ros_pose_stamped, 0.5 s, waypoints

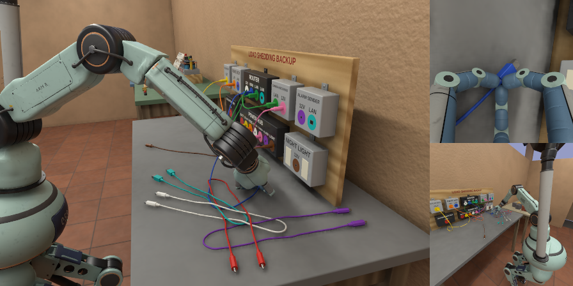R 611 -178 9, 45 50 -74, 89 -30 34, 6, tips 0 -12 133, 9 5 132, -9 6 133. Base. Camera 319 -869 424, 22 91 -35, 97 -25 -4
pose: {position: {x: 0.6109, y: -0.1785, z: 0.0090}, orientation: {x: -0.725, y: -0.588, z: -0.355, w: 0.056}}
gripper: {position: 0.0057}
thumb: {thumb_x: 0.0000, thumb_y: -0.0118, thumb_z: 0.1327}
index: {index_x: 0.0086, index_y: 0.0050, index_z: 0.1322}
middle: {middle_x: -0.0093, middle_y: 0.0056, middle_z: 0.1329}
base: {forward: 0.0000, left: 0.0000, turn_left: 0.000}

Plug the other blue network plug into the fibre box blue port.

pose: {position: {x: 0.6101, y: -0.1786, z: 0.0317}, orientation: {x: -0.725, y: -0.588, z: -0.355, w: 0.056}}
gripper: {position: 0.0000}
thumb: {thumb_x: 0.0000, thumb_y: -0.0086, thumb_z: 0.1303}
index: {index_x: 0.0053, index_y: 0.0027, index_z: 0.1306}
middle: {middle_x: -0.0057, middle_y: 0.0035, middle_z: 0.1305}
base: {forward: 0.0002, left: 0.0000, turn_left: 0.000}
